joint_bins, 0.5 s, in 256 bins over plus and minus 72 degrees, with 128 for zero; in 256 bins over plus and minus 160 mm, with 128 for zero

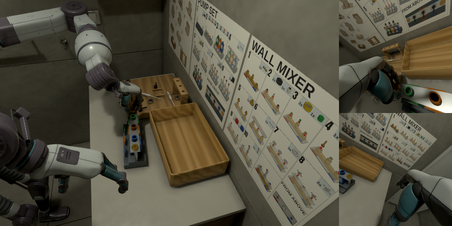R joints 62 61 -17 125 61 -99 38, 614 -357 1209, 0 0 -100, 100 0 0, 119, tips 21 -14 152, 30 130 154, 6 130 154. L joints 110 38 -101 112 56 -97 118, 690 122 1027, -2 -1 -100, -74 -67 2, 22, tips 21 -37 154, 34 -81 155, 9 -78 155. Torso joints 513. Camera 764 -637 1711, 10 72 -69, 99 -11 2

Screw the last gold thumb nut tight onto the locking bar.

127 128 128 127 128 129 127 255 128 128 128 128 128 128 128 128 128 131 148 124 132 130 193 36 6 128 120 126 127 132 127 127 132 126 128
